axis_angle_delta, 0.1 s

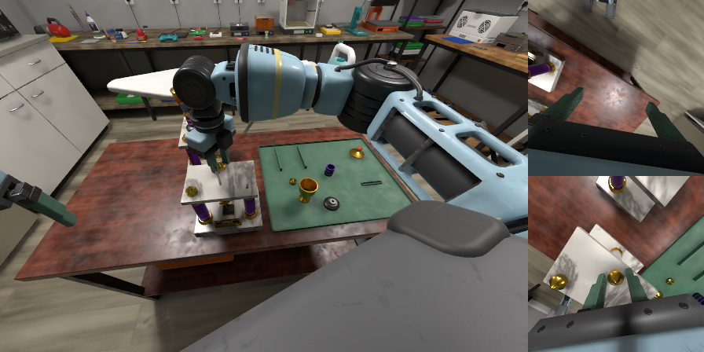R 556 -74 180, 0 0 -100, 57 -82 0, 34. L 477 265 246, 0 0 -100, 0 100 0, 110. Base. Head -26 49. Camera 206 -34 518, 59 -28 -76, -44 -90 0

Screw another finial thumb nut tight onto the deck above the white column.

right rotation: 0.00 0.00 1.00 4.5; gripper: 1.9
left position: 0.0 0.0 0.0
base: 0.0 0.0 0.0
